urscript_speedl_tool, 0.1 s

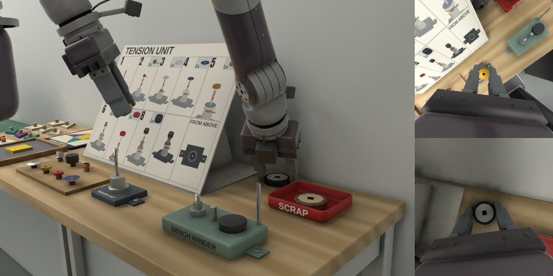R 124 261 770, 20 85 50, 93 0 -38, 50. L -145 107 700, 38 92 13, -4 16 -99, 24. Base. Camera 280, -1 24 97, 100 4 0

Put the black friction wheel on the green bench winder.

speedl(in_tool([0.000, 0.000, 0.000, 0.00, 0.00, 0.00]), a=5) # right
rq_move(146) # right
speedl(in_tool([0.000, 0.000, 0.000, 0.00, 0.00, 0.00]), a=5) # left
rq_move(255) # left
set_base([0.000, 0.000, 0.00])
